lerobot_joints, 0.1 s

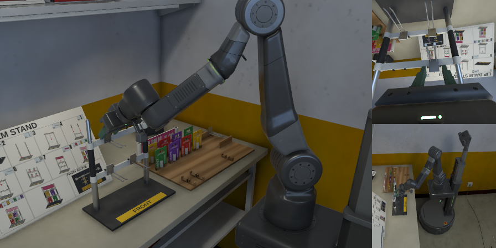R joints -40 26 103 -67 34 97, 564 247 266, 72 -5 -69, 7 100 0, 40. Torso joints 467. Base. Camera -225 885 708, 56 -73 -38, -79 -61 1
{"j1.pos": -40.5, "j2.pos": 25.6, "j3.pos": 102.9, "j4.pos": -66.7, "j5.pos": 33.7, "j6.pos": 96.9, "grip.pos": 36, "t1.pos": 467.3, "forward.pos": 0.0, "left.pos": 0.0, "turn_left.pos": 0.0}

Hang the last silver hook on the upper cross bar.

{"j1.pos": -41.4, "j2.pos": 24.3, "j3.pos": 103.3, "j4.pos": -65.4, "j5.pos": 34.8, "j6.pos": 96.0, "grip.pos": 36, "t1.pos": 467.3, "forward.pos": 0.0, "left.pos": 0.1, "turn_left.pos": 0.0}
